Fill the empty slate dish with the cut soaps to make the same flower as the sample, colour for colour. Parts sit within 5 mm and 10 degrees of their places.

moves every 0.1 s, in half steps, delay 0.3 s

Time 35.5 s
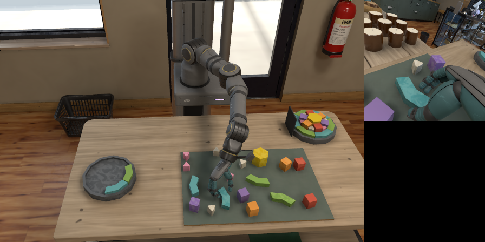C541 R535737427524591466410508458039t513514605i520565605m506565605e548688535

R498498500t500505500i500495500m500495500
hold
Rt500505500i500495500m500495500
Rt500505500i500495500m500495500
Rt500505500i500495500m500495500
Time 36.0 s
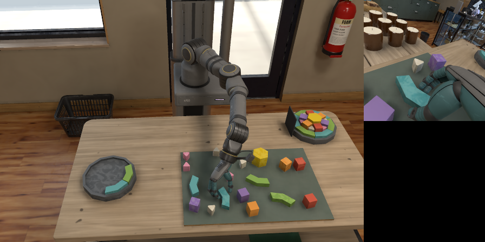C541 R535738427524591466410508458035t513516605i520563605m506563605e548689535

Rt500505500i500495500m500495500
Rt500505500i500495500m500495500
Rt500503499i500499499m500499499
Rt500508498i499497499m499497499
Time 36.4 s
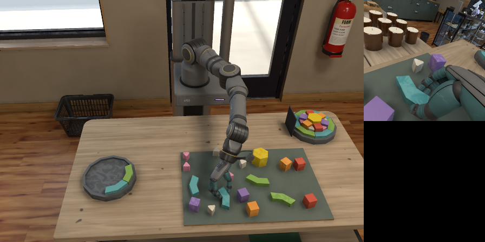C541 R535738427524591466410508458024t513521605i520557605m506557605e548689535

Rt501513496i499495498m499496497
Rm499494498
Rt501513497i499493499m500493498
Rt501512497i499493498
hold
